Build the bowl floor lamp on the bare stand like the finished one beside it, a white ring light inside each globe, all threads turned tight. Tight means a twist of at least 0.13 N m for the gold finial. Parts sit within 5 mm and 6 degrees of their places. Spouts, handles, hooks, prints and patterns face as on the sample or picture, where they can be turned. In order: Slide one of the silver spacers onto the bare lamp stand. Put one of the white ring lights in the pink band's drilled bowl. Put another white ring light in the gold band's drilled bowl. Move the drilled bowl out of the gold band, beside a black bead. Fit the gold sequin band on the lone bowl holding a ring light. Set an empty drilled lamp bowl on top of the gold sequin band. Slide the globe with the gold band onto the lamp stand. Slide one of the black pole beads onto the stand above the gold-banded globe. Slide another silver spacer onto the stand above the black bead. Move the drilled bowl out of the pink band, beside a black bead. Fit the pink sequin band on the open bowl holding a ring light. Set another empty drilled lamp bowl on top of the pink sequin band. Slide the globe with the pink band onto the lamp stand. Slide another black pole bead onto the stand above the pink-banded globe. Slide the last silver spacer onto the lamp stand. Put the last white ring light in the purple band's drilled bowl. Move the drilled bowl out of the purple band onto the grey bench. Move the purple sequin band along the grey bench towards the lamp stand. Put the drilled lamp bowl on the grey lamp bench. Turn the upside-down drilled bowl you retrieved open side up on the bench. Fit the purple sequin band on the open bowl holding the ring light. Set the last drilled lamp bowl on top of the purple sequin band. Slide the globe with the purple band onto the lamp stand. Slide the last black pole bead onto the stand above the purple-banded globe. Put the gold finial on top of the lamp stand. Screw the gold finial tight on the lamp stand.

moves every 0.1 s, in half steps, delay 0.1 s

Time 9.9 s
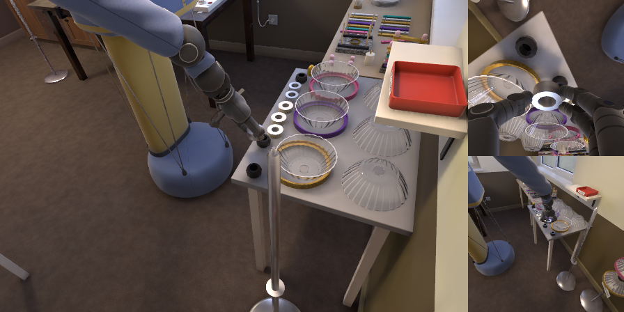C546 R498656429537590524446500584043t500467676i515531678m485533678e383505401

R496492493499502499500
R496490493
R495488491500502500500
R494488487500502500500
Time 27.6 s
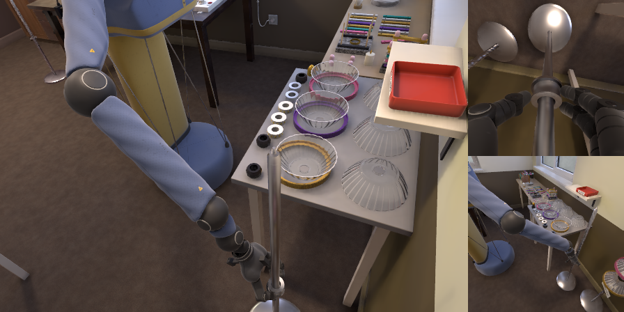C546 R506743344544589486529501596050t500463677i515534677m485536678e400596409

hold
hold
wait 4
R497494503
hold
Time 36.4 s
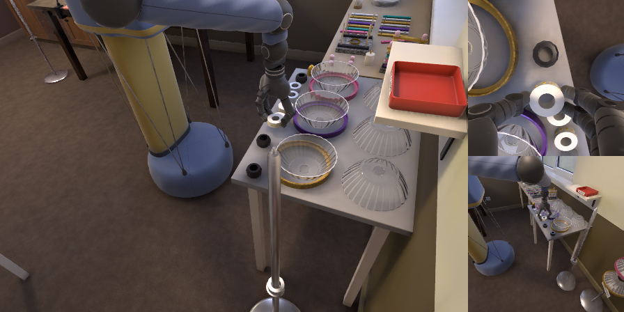C546 R518671462501600500429500570048t500464676i515534678m485536678e434542409

R545442572499488501500e563464532
R555448580500486500500
R560460583501484501500e583464552
R566468583501484501500e590450562
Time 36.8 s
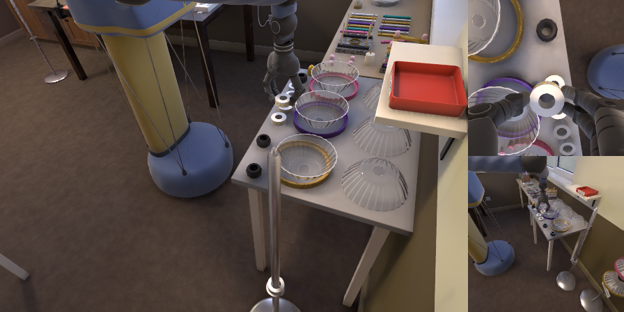C546 R527659475501600500423501564048t500464676i515534678m485536678e446535415

R571476584500484500500e587464565
R570486582500482500500e581492565
R574488581500482500500e579502566
R577494581499482499500e579504572
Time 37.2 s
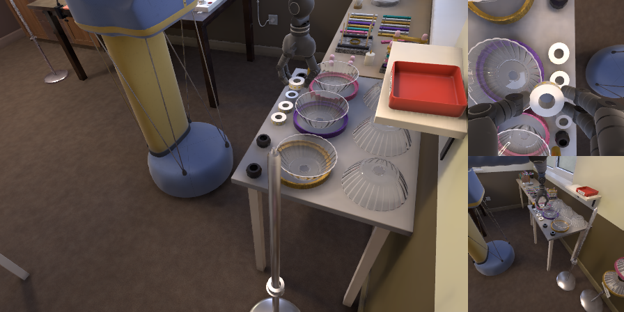C546 R542654492499600500415499553048t500464676i515534678m485536678e465527429

R577502579499482499500e575510573
R579506577500482497500e572514575
R577510576501484499500e567514576
R577514576500484500500
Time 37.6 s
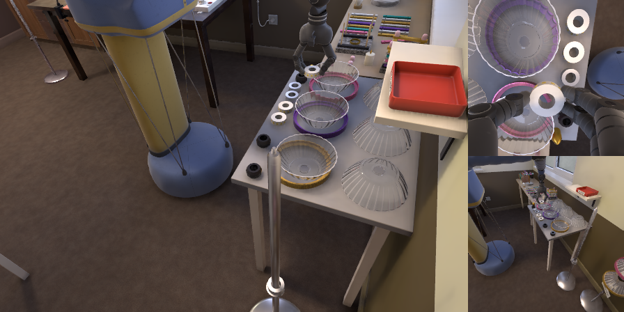C546 R559655509500600500409500542048t500464676i515534678m485536678e482528445

R579516574499486499500
R579516574500486497500
R571516568500490497500
R561516561500492497500
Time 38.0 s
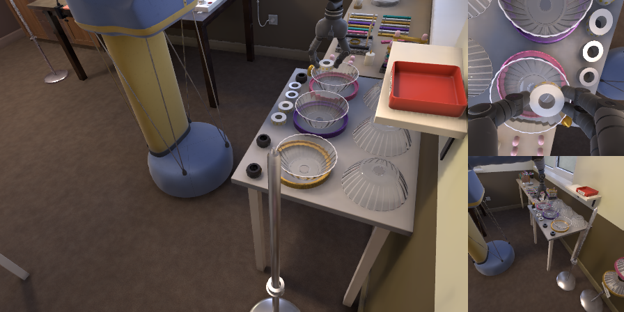C546 R576659524499600500405499531048t500464676i515534678m485536678e496532464

R544512544499494499500
R528506526
R513500512500498497500
hold
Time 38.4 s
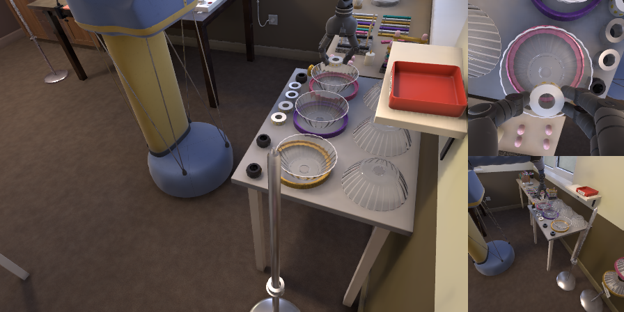C546 R586662534499600500404499527048t500464676i515534678m485536678e503535477

hold
hold
hold
hold
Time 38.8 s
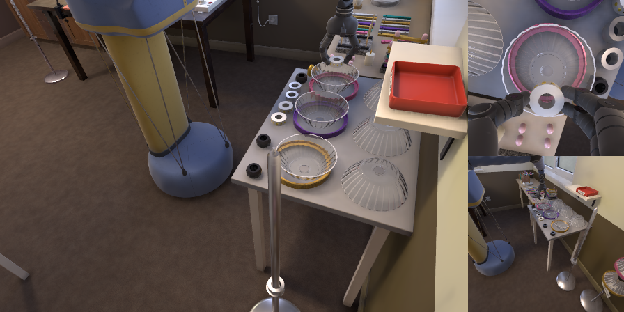C546 R587662534500600500404500526048t500464676i515534678m485536678e503535477

hold
R498498504
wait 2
R499498501
hold
R497502497
R495508488
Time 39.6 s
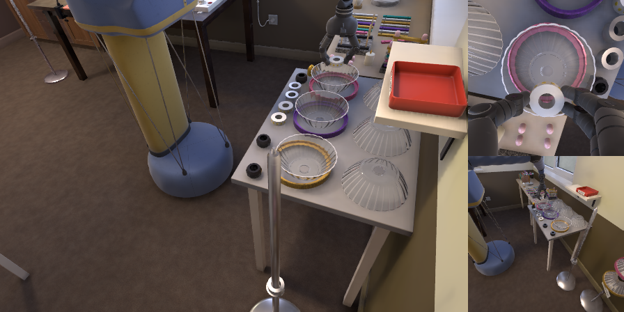C546 R586662534500600500404500526048t500464676i515534678m485536678e503535477

R489520475499500501500
R485532462
R487548464e494526484
R489562475
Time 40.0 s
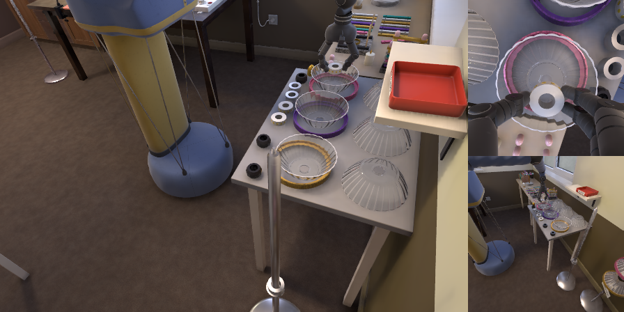C546 R584668528499600500404499526048t500464676i515534678m485536678e501538474

R493560493
R497550500
R500536503
R500524503
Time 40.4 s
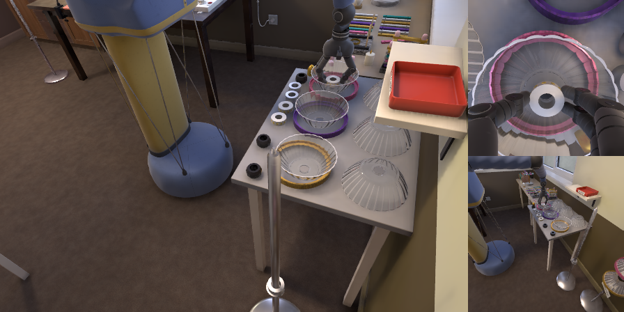C546 R583680526499600500404499526048t500464676i515534678m485536678e501545473

R499514501t500503499i500497499m500496499
Rt500499500i500499500m500499500
Rt500499500i500502500m500502500
Rt500498500i500503500m500503500
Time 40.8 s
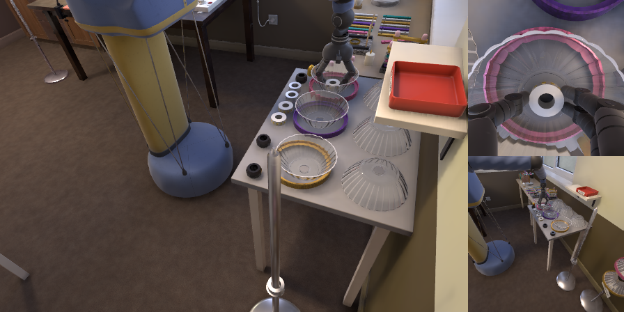C546 R583683526499600500404499526050t500463676i515534678m485536678e501548474

Rt500497500i500505500m500505500
hold
Rt500497500i500504500m500502500
hold
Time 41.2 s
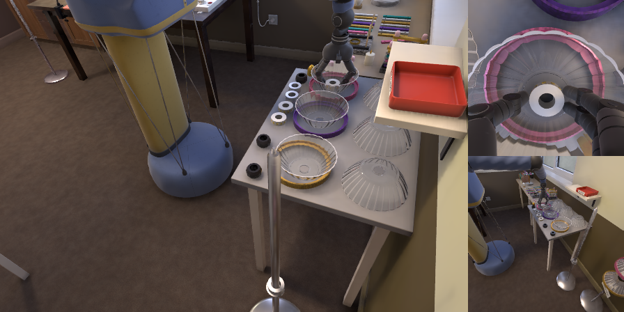C546 R583683526499600500404499526058t500460676i515539678m485541678e501548474

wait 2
R500486503
R500472503i500501500
R499450501
R497436503t500495500i500505500m500504500
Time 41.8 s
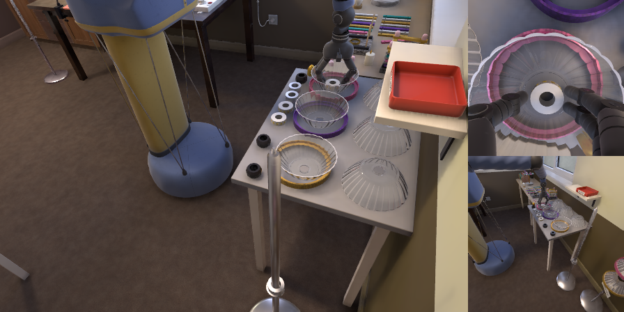C546 R584681526500600500404500527059t500459676i515540678m485541678e501546473

R496438501499502501500
R493448498499504501500
R484450490500506500500
R470442478500510500500e478466463
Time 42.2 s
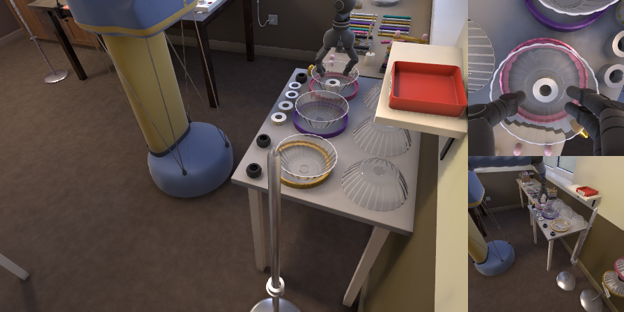C546 R583669525500600499404500528067t500454676i515544678m485544678e500539471

R450442467500514500500e466462447
R435448459500516500500
R422458451501520501500
R415466447501522501500
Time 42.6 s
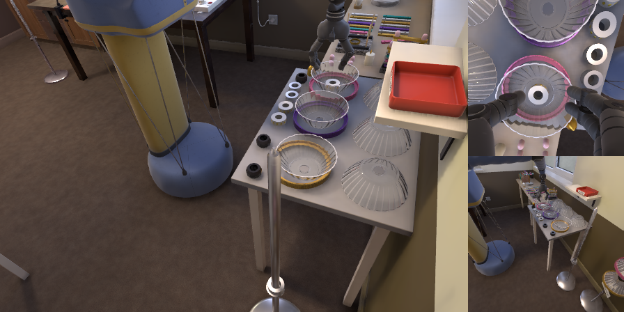C546 R573657518501600499407501537068t500454676i515545678m485544678e492530459

R413478444500524503500
R413486444500524503500e435496427
R410496443501526501500e431500428
R411502445501526501500
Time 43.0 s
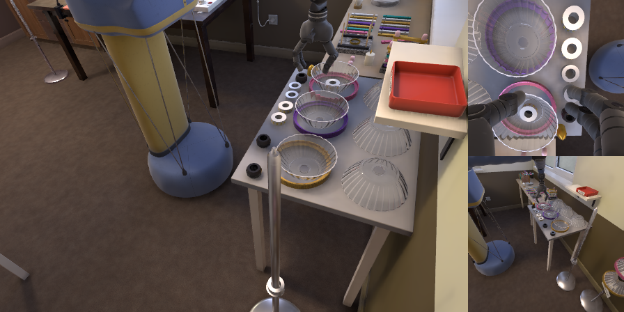C546 R555652506500600500415501552068t500454676i515545678m485545678e478527441

R413508444500526503500
R416516441500526503500
R417526440500524500500
R426536440500522500500e430524447
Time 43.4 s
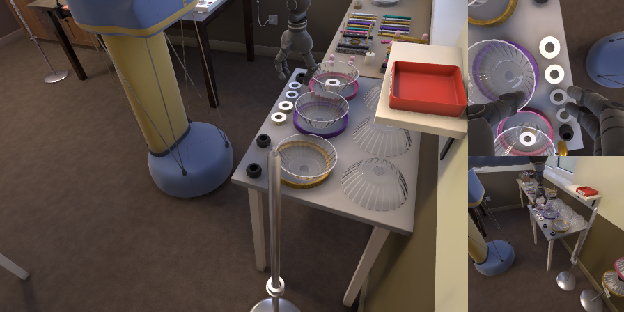C546 R536654493500600500426500568068t500454676i515545678m485545678e462529426

R438548445499520501500
R455558452499518501500
R472566466501514501500
R490564477500510500500
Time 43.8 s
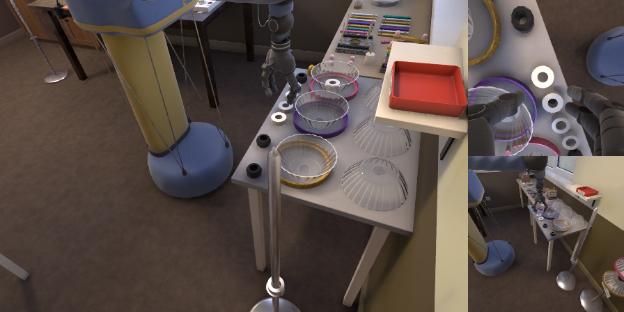C546 R523665481500600500437500578068t500454676i515545678m485545678e449536417

R498550489500506500500
R502530496499504499500
R499512501
hold
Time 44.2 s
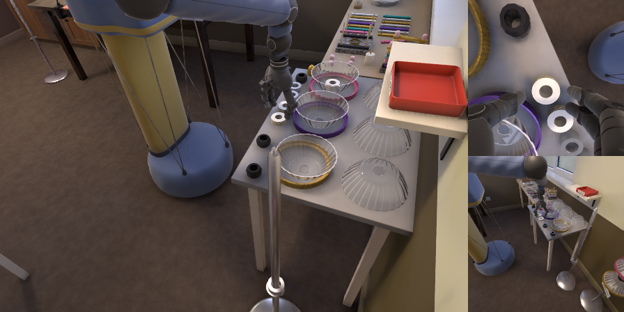C546 R522676477500600500442500581068t500454676i515545678m485545678e447543416

R500496503500500500500
hold
hold
R500508500
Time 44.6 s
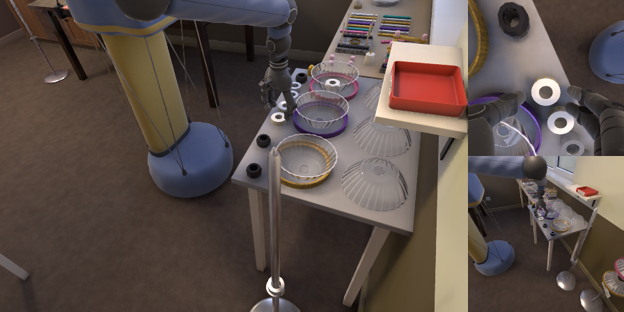C546 R522676477500600500442500582068t500454676i515545678m485545678e447544416

R499516499e505508503
R497524500
R500526500
R500524500
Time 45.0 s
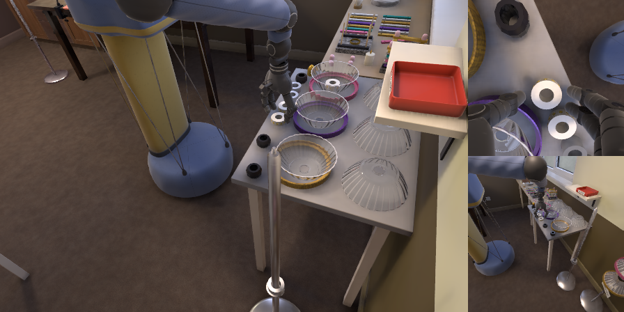C546 R522680477500600500442500582068t500454676i515545678m485545678e448545416

R499518501
R498508504
hold
hold
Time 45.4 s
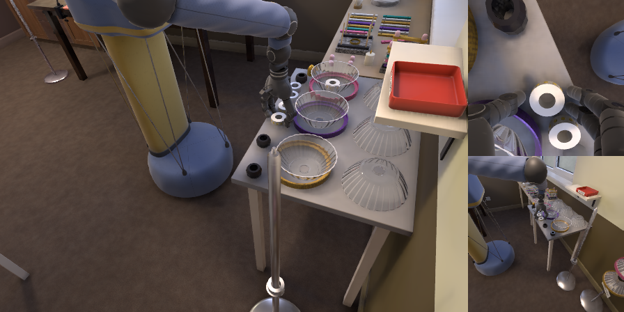C546 R522684477500600500442500581068t500454676i515545678m485545678e448548416

Rt500504500i500496500m500496500
Rt500505500i500495500m500495500
Ri500495500m500495500
Rt500505500i500495500m500495500
Rt500505500i500495500m500495500
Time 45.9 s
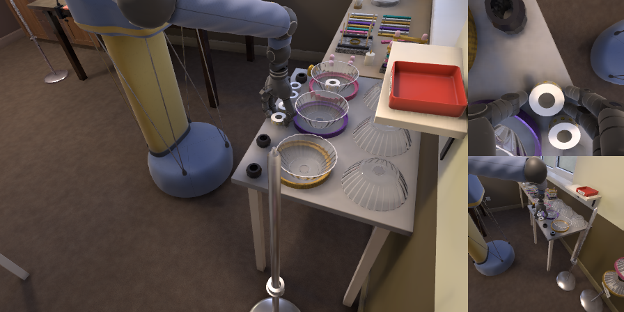C546 R522684477500600500442500581060t500458676i515541678m485541678e448548416

Ri500495500m500495500
Rt500505500i500495500m500495500
Rt500501500i500495500m500499500
Ri500499500m500499500
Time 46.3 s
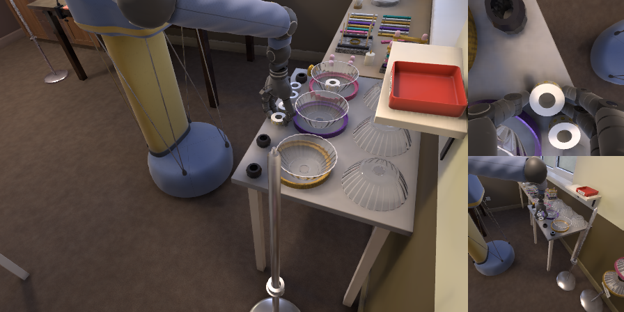C546 R522684477500600500442500581051t500462677i515535678m485536678e448548416

Rt500504499i500498499m500497499
Rt500507499i500496499m500495499
Rt500509498i500494498m500494498
Ri500494499m500494499
Ri500493499m500493499
Ri500494499
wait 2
R499486501
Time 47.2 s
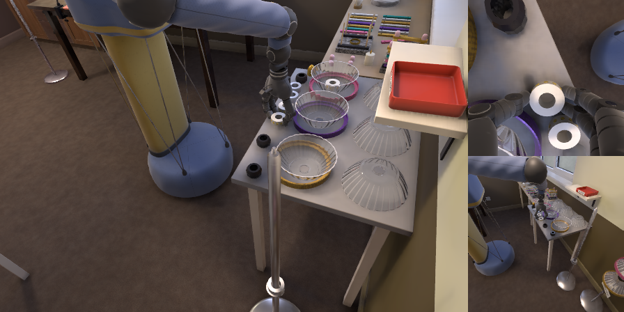C546 R522684477500600500442500582049t500463676i515535678m485535678e448548416

R499474501
R500460500
R500452500
R501448492500502500500
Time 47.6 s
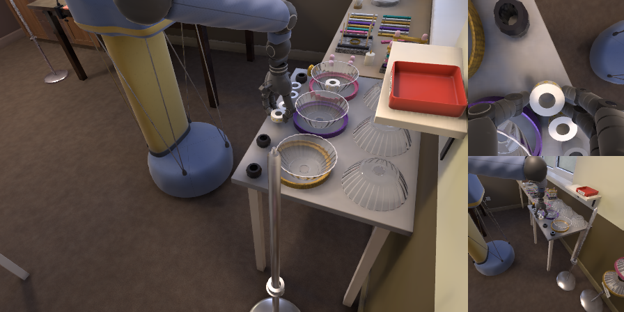C546 R522678477500600500442500582049t500463676i515535678m485535678e447545416

R503448479500504500500
R504446462499506501500e479466489
R506446444499508501500e471466485
R512448426500510500500e467470484
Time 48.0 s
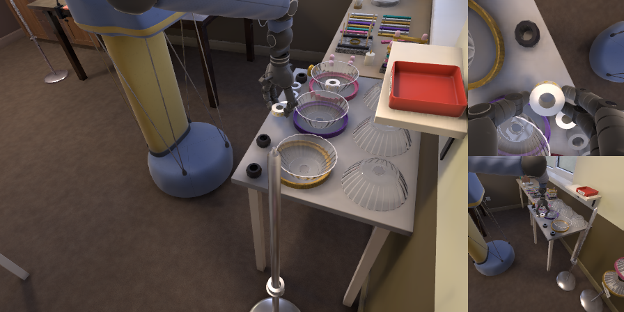C546 R523668470500600500445501583049t500463676i515535678m485535678e443539413

R515456412500512500500e463476482
R521462406500512500500e474480488
R523474405499512501500
R532474403499514501500
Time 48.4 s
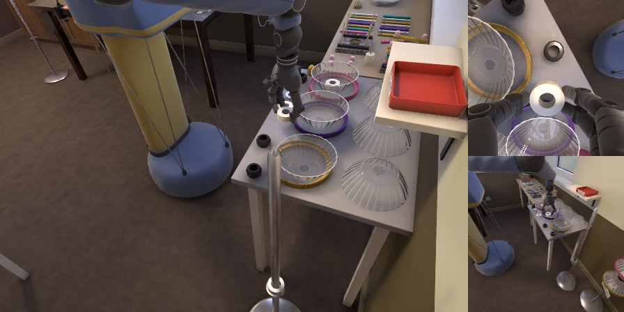C546 R527660451500600500452500588049t500463676i515535678m485535678e436533410

R536486407500514500500
R541494408499512499500
R542502412497510500500e522506510
R542512423497510500500e532510515
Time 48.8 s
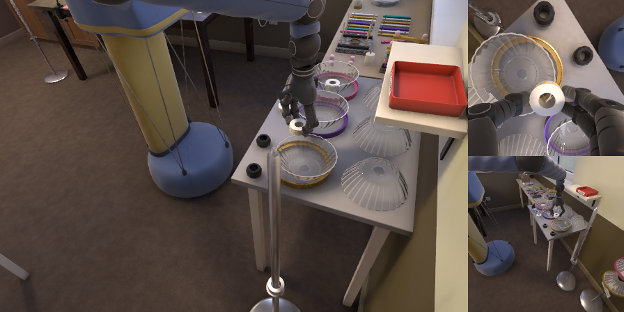C546 R535658430500600501460499592049t500463676i515535678m485535678e435532410

R541516437499508499500
R530514458
R517508474496502498500
R505504490
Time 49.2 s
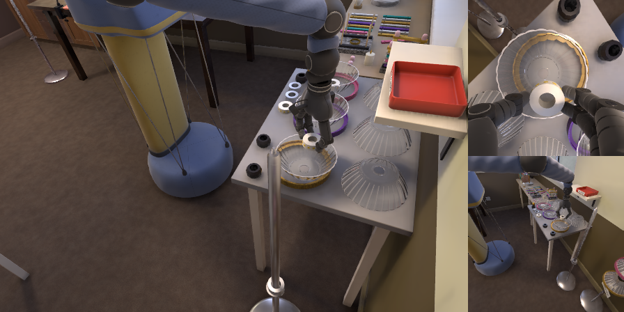C546 R542661418499600501465499594049t500463676i515535678m485535678e441534412

hold
hold
R500496503
hold
hold
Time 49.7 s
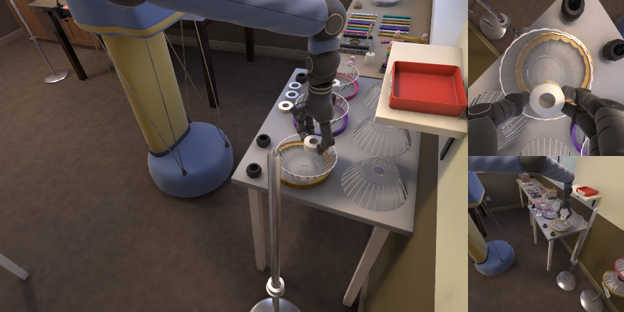C546 R543662417500600500465500594049t500463676i515535678m485535678e442535413

R493504501500500497500
R485514498
R474530491499500496500
R469544490500500494500
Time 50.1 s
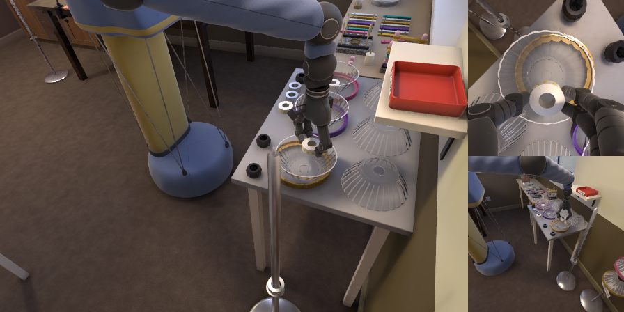C546 R541665416501600500465501594049t500463676i515535678m485535678e440536412

R475558493500500494500
R487564498
R499552501e512534505
R500538503e514524507
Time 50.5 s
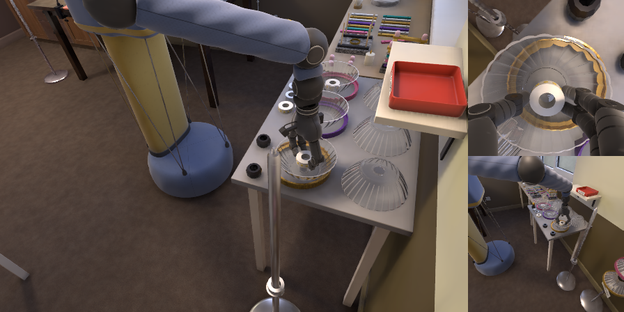C546 R537678414504600500465501594049t500463676i515535678m485535678e435543409

R500524503e510518505
R497518503t500506499i500495499m500495499
R497508503t500502500i500498500m500498500
Rt500499500i500501500m500501500
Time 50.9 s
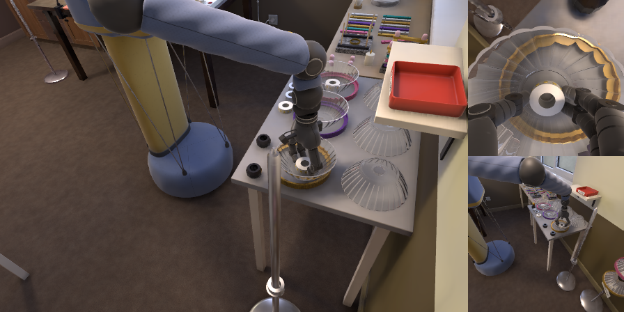C546 R537683414504600500465502594049t500463676i515534678m485535678e437546410

Rt500498500i500503500m500502500
Rt500497500i500504500m500504500
Rt500497500i500504500m500504500
Ri500504500
Ri500504500
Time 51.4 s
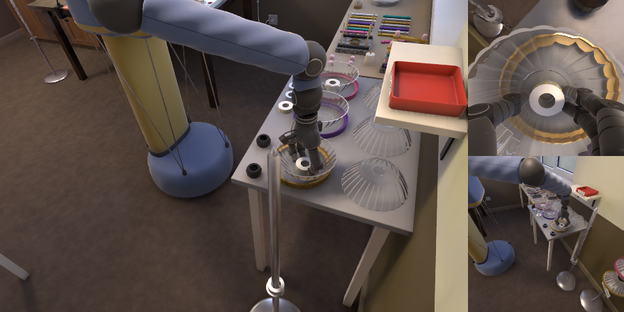C546 R537683414504600500465502594057t500459677i515538678m485539678e436547410

hold
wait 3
R499486501i500502501
R499472501
R500450503i500501500
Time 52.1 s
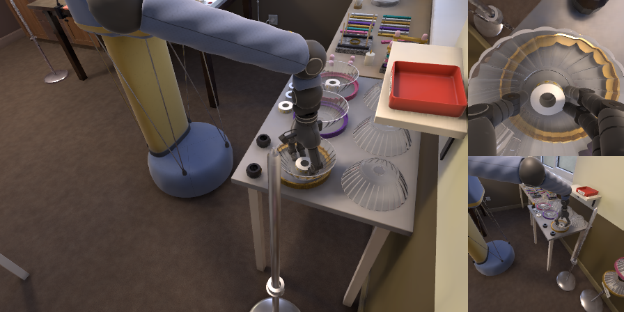C546 R537682414504600500465502594059t500459677i515541678m485540678e436546410

R498438504t500504500i500495500m500496500
R500440503t500512500i500487500m500488500
R497456505497502500500t500512500m500488500
R498458513492504499500t500512500i500487500m500488500
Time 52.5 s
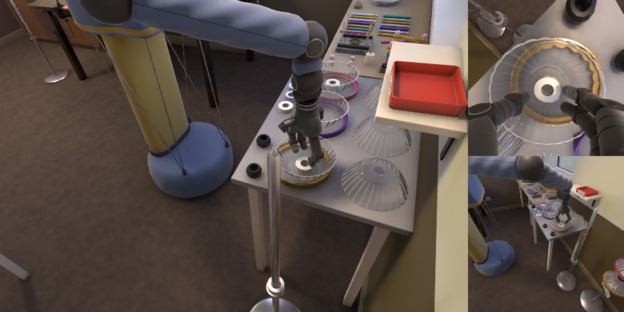C546 R537671415504600499465502594046t500465677i515534679m485534678e434541409

R497452518489508499500t500502499i500497499m500498499e501470501
R494446532483512496500t500505499i500495499m500496499
R491442548478514496500t500501500i500499500m500499500
R490452565473516497500t500504500i500496500m500497500
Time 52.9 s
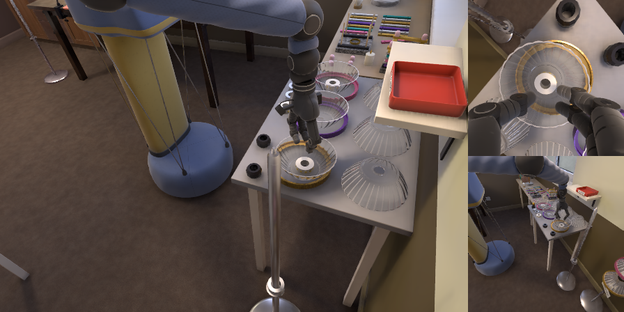C546 R536661419507599489472513595031t500473676i515526678m485527677e432534408

R494468575470518497500t500506499i500495499m500495499
R495494579470518497500t500500501i500499500m500500501e574484539
R498514576472518498500t500502500i500498500m500498500e597474556
R499528559479514500500t500498501i500501501m500500501e591488555
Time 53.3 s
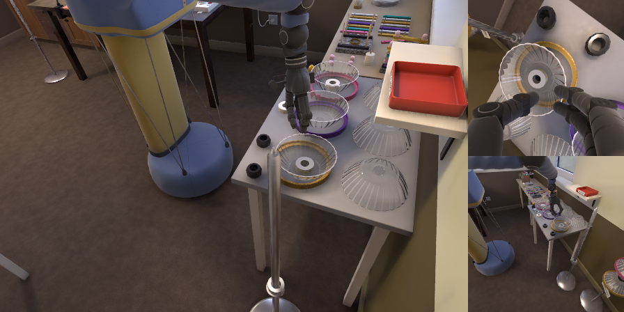C546 R534657433507594468485533593025t500476676i515523678m485524678e441529413

R499536544484510500500e571512544
R497532524490506501500
R499522511493504501500
R498510504
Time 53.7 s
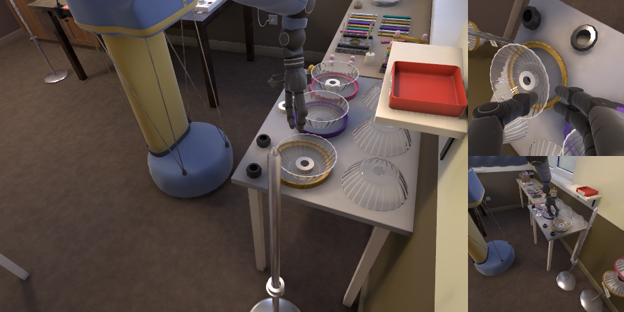C546 R534664440504590457491543590026t500475677i515524678m485523678e456528422

hold
hold
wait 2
R500508497
R499522493
